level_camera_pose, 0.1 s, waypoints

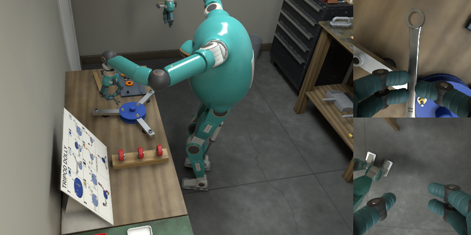R -2 977 2022, 0 100 0, -35 0 94, 40, tips 0 -29 145, 12 28 146, -12 28 146. L -278 1102 1398, -1 100 -2, 80 2 60, 5, tips 0 12 129, 12 -11 131, -12 -11 132. Base. Camera 1187, 3 66 75, 100 -5 0
R499744755500600500465500594040t500500500i500500500m500500500 L431776599499600498580502560005t500500500i500500500m500500500 B500500500

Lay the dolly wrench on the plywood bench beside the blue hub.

R500744755499600499466501594039m500501500 L430775582496599490565510575000t500494497i500506497m500505497
